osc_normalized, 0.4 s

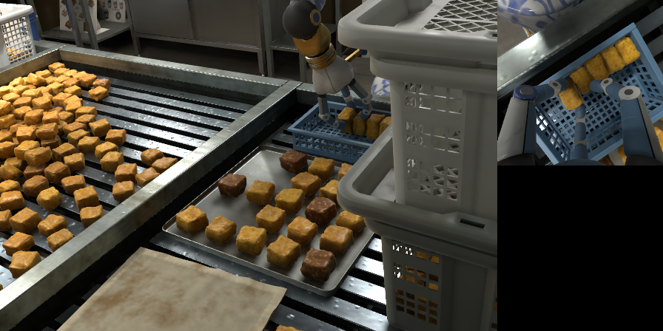R 382 -42 55, -33 27 -90, 86 49 -17, 43, tips 0 -31 146, 23 13 145, -27 16 146. Base. Camera 1372 419 590, -68 -52 -51, -56 82 -10

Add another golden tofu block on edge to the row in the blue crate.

[-0.063, 0.015, 0.026, 0.005, 0.080, -0.011, 0.32, 0.000, -0.025, 0.001, 0.020, 0.013, 0.000, -0.023, 0.022, -0.002, 0.000, 0.000, 0.000]
